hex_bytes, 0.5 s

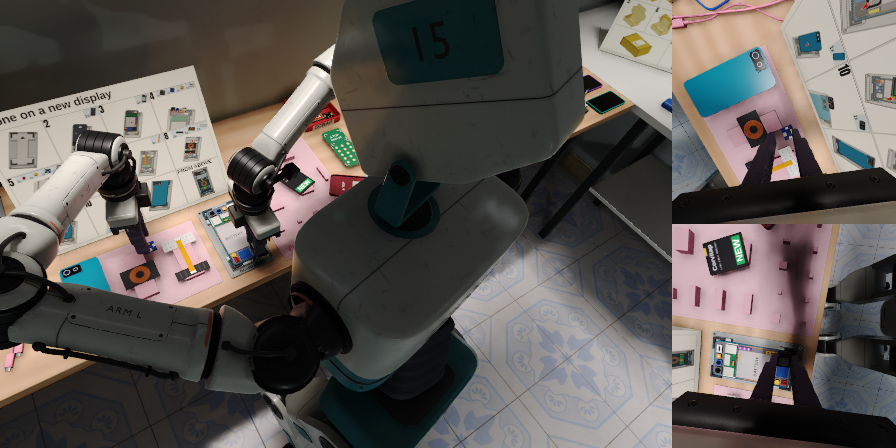R -78 801 510, -1 100 10, 53 9 -84, 23. L -310 798 497, 0 100 0, -29 0 96, 30. Base. Camera 1665, 10 81 58, 99 -12 0

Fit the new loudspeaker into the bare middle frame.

800800800800800800DA37CD8618C37F77FF4DEC32800800800
